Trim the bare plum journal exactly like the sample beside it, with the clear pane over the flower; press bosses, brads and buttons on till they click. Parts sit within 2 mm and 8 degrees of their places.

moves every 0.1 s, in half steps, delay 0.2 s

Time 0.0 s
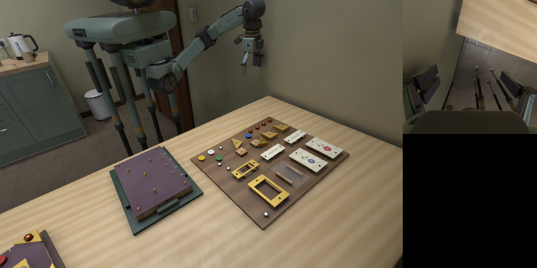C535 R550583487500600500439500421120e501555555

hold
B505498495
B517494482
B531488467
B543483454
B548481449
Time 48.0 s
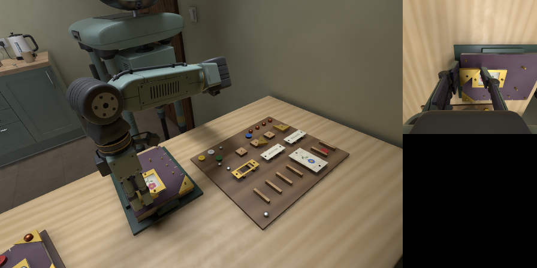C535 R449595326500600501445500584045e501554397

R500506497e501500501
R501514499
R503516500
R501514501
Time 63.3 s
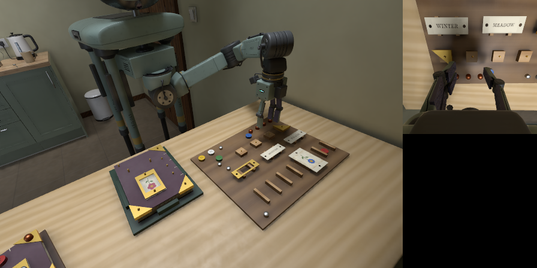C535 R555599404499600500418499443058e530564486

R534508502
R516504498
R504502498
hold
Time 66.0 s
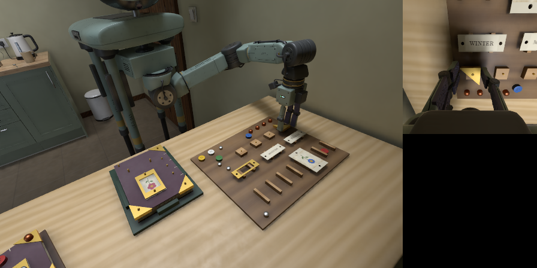C535 R567605406500600500418500443045e530563486

R500460500
R500462500e493480496
R500476500e494484497
R497488500
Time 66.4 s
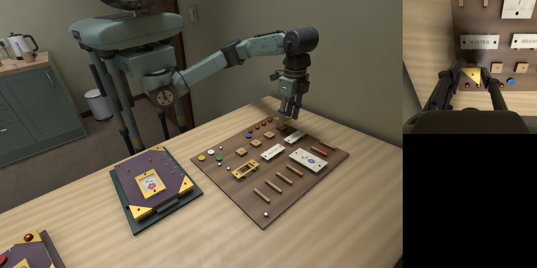C535 R567597406500600500418500443045e529560485

R483498495500506500500
R462500488500514500500
R427500478500524500500e496498507
R397498468499532501500e496494504
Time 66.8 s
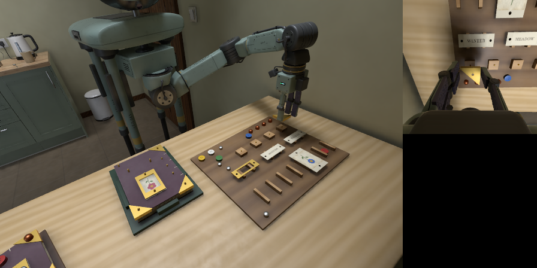C535 R563595405500600500415500447045e529559485

R373500462499540501500e498494496
R369500461501542501500e504496484
R363500458501544501500e508496472
R368500459500544503500e508494463
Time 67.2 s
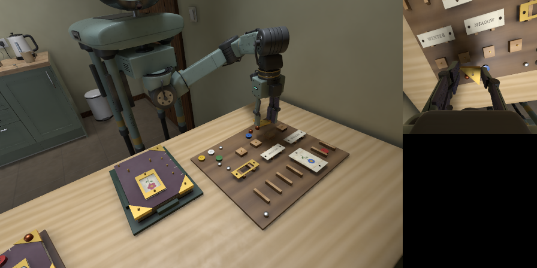C535 R535595396501600500403501475045e528557484

R363500458500544503500e507492452
R365500459500544503500e507490438
R363500458500544503500e505486428
R363498458499544501500e502484416
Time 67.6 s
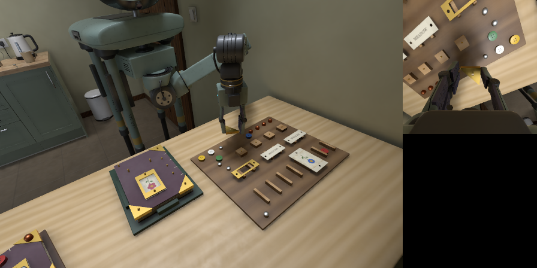C535 R506595388501600500400501508045e530555474

R368500459499544501500e495482407
R365500459500544503500e488480397
R362500456500544503500e487502374
R363500458499544501500e480514362
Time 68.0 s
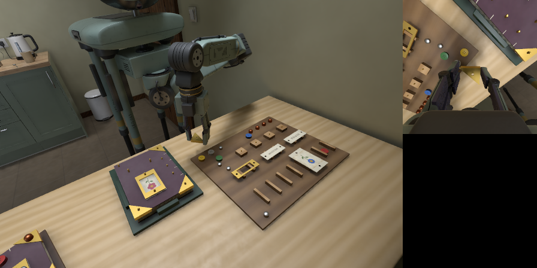C535 R481595380501600500406501535045e529551454

R366500458499544501500e463502368
R368500459500542503500e446488377
R368500459500542503500e438508368
R372500460499542501500e431518370
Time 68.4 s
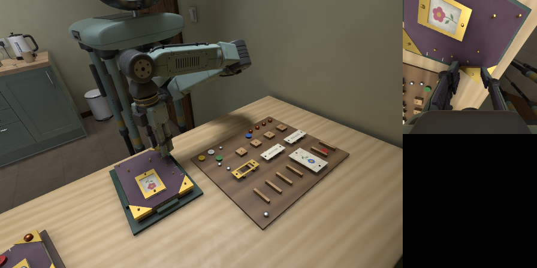C535 R452595371501600500422500563045e521550426

R390500464499536501500
R415498474499526501500
R443500481499518501500
R470500488499510501500
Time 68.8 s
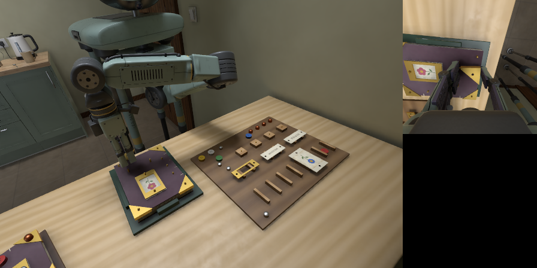C535 R427595364500600500443500582045e507552404

R489502495
R496506499
R500514500
R501516499
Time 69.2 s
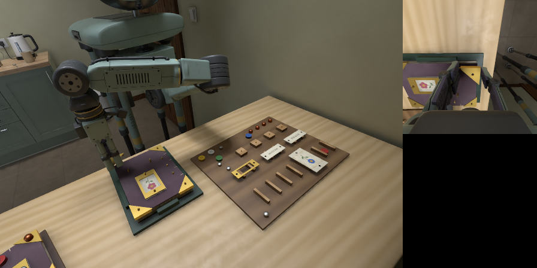C535 R424596363500600500446500584045e504553401

R501514499
R500510500
R500506500
hold
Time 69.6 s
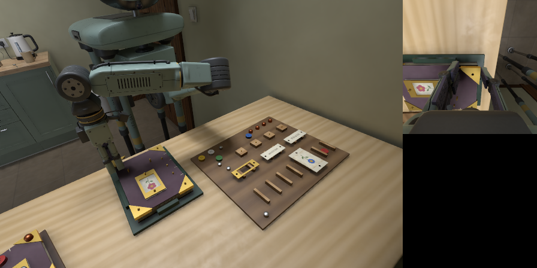C535 R424599363500600500445500584045e505554400

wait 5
R500502500
R500506500500498500500
R500508500500496500500
R500508500
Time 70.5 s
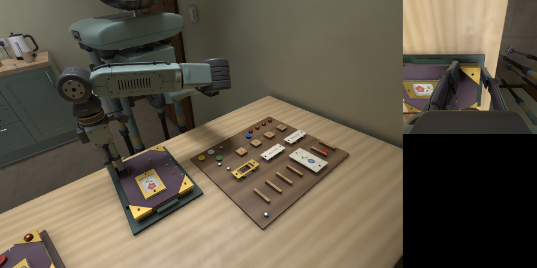C535 R424599363500600500445500584045e505555400

R500508500500498500500
R499508499e499496501
R499506499
R500504500
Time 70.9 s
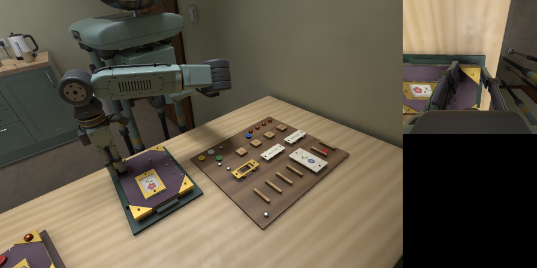C535 R424602363500600500444500583045e505555400

hold
R500502500
hold
hold
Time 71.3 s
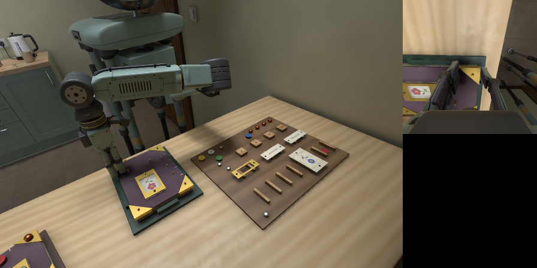C535 R424602363500600500444500583045e505555400

R500502500
R500502500500500500510
R500502500
hold
hold
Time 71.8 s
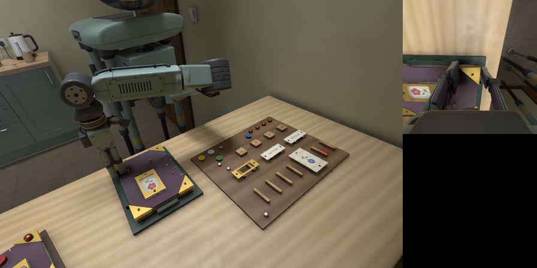C535 R424603363500600500444500583055e505555400

hold
hold
R500496500
R500488500
R501480501
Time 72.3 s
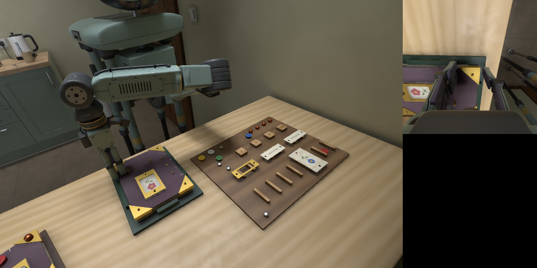C535 R424602363500600500444500583055e505555400

R507476501500498500540
R528478502500488500540
R557484504500478500540
R595490508500466500538e558498569
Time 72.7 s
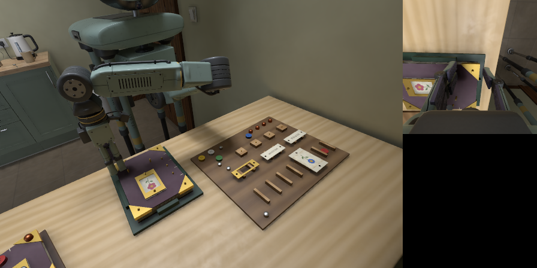C535 R428597363500600500439500579063e506554402

R625498511501456499500e571502590
R636500514501450499500e570508600
R637500512500448500500e560510602
R640500512500448500500e552512602
